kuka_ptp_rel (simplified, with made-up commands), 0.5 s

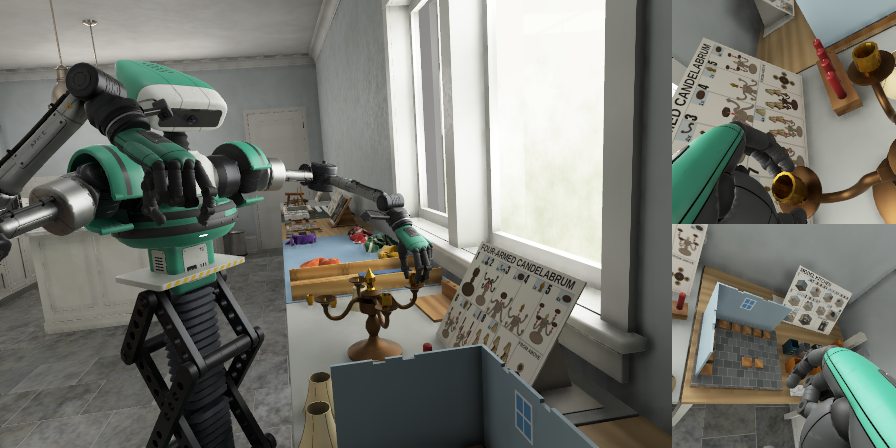R joints 47 70 -10 115 77 -95 20, 436 -335 463, -1 0 -100, 98 18 -1, 40, tips 15 9 117, 15 85 118, 6 43 74, -10 40 66, -22 39 59. L joints 68 76 -81 100 85 -40 -6, 498 331 196, 0 0 -100, -88 47 0, 36, tips 15 -21 124, 23 -72 125, 6 -72 126, -10 -40 66, -22 -39 60. Torso joints 361. Base. Camera 957 -727 538, -54 83 -16, 84 54 -8

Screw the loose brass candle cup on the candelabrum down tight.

R: PTP_REL {A1 0.05, A2 -0.04, A3 -0.05, A4 -0.02, A5 -0.03, A6 -0.02, A7 0.00}
R: GRIP(40.6)
L: PTP_REL {A1 -2.36, A2 -5.06, A3 2.02, A4 9.25, A5 -38.79, A6 -24.65, A7 71.00}
L: GRIP(36.2)
